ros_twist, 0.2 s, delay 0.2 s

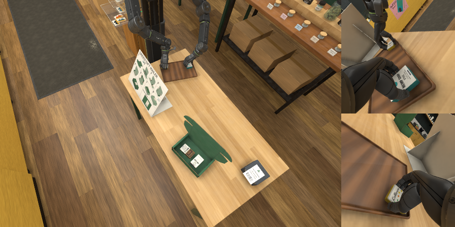R 449 -88 22, -1 0 -100, 88 -48 0, 41, tips 13 12 104, 18 65 105, 3 65 105, -10 65 102, -23 61 92. L 497 104 26, 0 0 -100, 13 99 0, 46, tips 13 -9 105, 18 -67 105, 3 -67 105, -11 -67 102, -23 -62 92. Base. Camera 1433 -476 1219, -40 18 -90, 39 92 1

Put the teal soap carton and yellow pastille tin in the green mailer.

right_twist: {linear: {x: 0.001, y: -0.004, z: 0.127}, angular: {x: 0.00, y: -0.03, z: 0.04}}
right_gripper: {position: 0.026}
right_thumb: {thumb_x: 0.000, thumb_y: 0.000, thumb_z: 0.000}
right_index: {index_x: 0.000, index_y: 0.000, index_z: 0.000}
right_middle: {middle_x: 0.000, middle_y: 0.000, middle_z: 0.000}
right_ring: {ring_x: 0.000, ring_y: 0.000, ring_z: 0.000}
right_little: {little_x: 0.000, little_y: 0.000, little_z: 0.000}
left_twist: {linear: {x: -0.004, y: 0.004, z: 0.128}, angular: {x: 0.00, y: 0.00, z: 0.09}}
left_gripper: {position: 0.031}
left_thumb: {thumb_x: 0.000, thumb_y: 0.000, thumb_z: 0.000}
left_index: {index_x: 0.000, index_y: 0.000, index_z: 0.000}
left_middle: {middle_x: 0.000, middle_y: 0.000, middle_z: 0.000}
left_ring: {ring_x: 0.000, ring_y: 0.000, ring_z: 0.000}
left_little: {little_x: 0.000, little_y: 0.000, little_z: 0.000}
cmd_vel: {linear: {x: 0.000, y: 0.000}, angular: {z: 0.00}}
